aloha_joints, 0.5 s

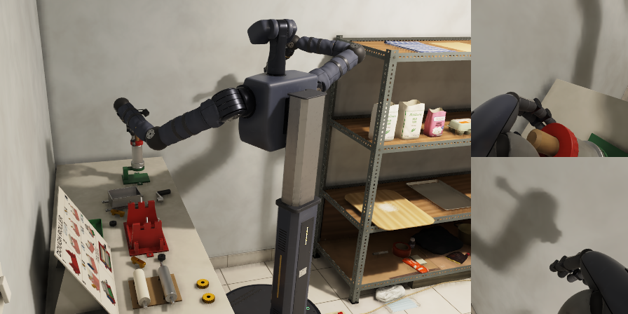R joints 17 112 -7 112 101 -57 22, 457 -438 447, 0 0 -100, 100 0 0, 96, tips 15 -12 123, 21 106 124, 4 106 125, -13 107 122, -28 104 102. L joints 52 27 -26 60 65 -78 -47, 671 248 198, 1 0 -100, -58 81 0, 52, tips 16 -14 124, 23 -81 125, 6 -80 125, -10 -43 56, -22 -42 51. Torso joints 802. Base. Camera -1158 1357 961, 67 -64 -37, -68 -73 4
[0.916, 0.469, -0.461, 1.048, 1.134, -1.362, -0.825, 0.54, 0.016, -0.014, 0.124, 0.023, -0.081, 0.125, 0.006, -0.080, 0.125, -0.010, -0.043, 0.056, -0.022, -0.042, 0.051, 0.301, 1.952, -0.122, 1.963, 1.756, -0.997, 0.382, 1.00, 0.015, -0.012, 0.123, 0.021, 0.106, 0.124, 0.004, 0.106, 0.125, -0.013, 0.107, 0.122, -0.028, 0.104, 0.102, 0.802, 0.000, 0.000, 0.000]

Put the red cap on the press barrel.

[0.992, 0.438, -0.477, 0.890, 1.215, -1.446, -1.087, 0.64, 0.016, -0.008, 0.124, 0.024, -0.087, 0.125, 0.006, -0.086, 0.125, -0.010, -0.043, 0.056, -0.021, -0.042, 0.051, 0.303, 1.954, -0.122, 1.964, 1.757, -0.998, 0.382, 1.00, 0.015, -0.012, 0.123, 0.021, 0.106, 0.124, 0.004, 0.106, 0.125, -0.013, 0.107, 0.122, -0.028, 0.104, 0.102, 0.801, 0.000, 0.000, 0.000]
